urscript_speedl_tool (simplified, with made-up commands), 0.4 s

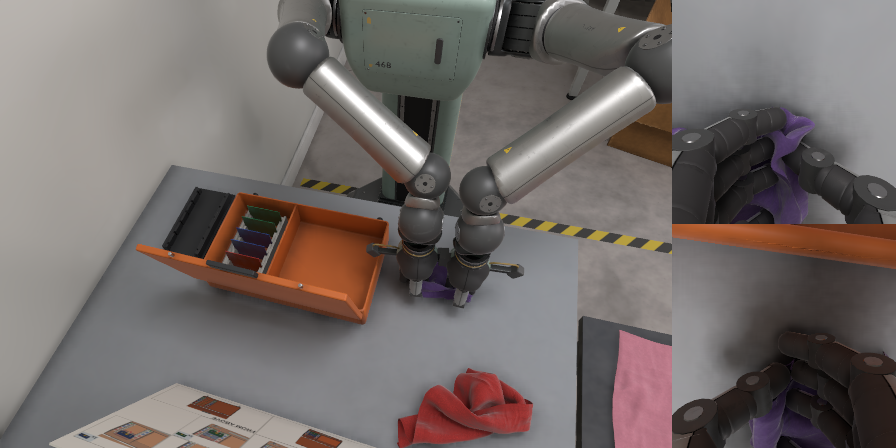R 88 878 433, 1 100 1, 9 -1 100, 0, tips 0 -5 141, 23 6 144, 0 12 146, -23 6 145. L 179 876 407, 0 100 2, -29 2 -96, 2, tips 0 7 142, 23 -8 145, 0 -12 146, -23 -9 145. Base. Camera 896, -7 83 55, 100 9 0

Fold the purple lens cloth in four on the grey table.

right: speedl(in_tool([0.000, -0.003, 0.000, 0.00, 0.00, 0.00]), a=5)
right: rq_move(255)
right: set_thumb([0.000, 0.000, 0.000])
right: set_index([0.000, 0.000, 0.000])
right: set_middle([0.000, -0.002, 0.000])
right: set_ring([0.000, -0.003, 0.000])
left: speedl(in_tool([0.001, 0.003, 0.000, 0.00, 0.00, 0.00]), a=5)
left: rq_move(255)
left: set_thumb([0.000, -0.003, 0.001])
left: set_index([0.000, 0.002, -0.002])
left: set_middle([0.000, 0.000, 0.000])
left: set_ring([0.000, 0.000, 0.000])
set_base([0.000, 0.000, 0.000])
